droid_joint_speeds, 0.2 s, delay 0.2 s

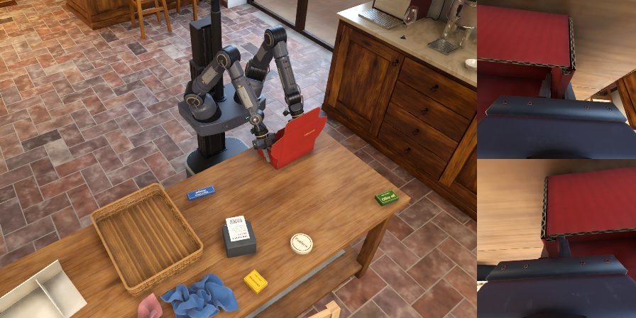R joints -44 49 -34 106 -26 8 44, 546 -68 777, 52 2 -85, -3 100 0, 9. L joints -35 40 -36 113 -17 3 24, 538 169 788, 53 0 -85, -2 100 -1, 18. Torso joints 397. Base. Camera 1558 -955 2112, -58 40 -71, 57 82 0

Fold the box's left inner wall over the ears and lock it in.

[0.00, 0.00, 0.00, 0.00, 0.00, 0.00, 0.00, 0.96, 0.00, -0.01, 0.01, -0.01, 0.01, 0.03, 0.00, 0.93, 0.000, 0.000, 0.000, 0.00]
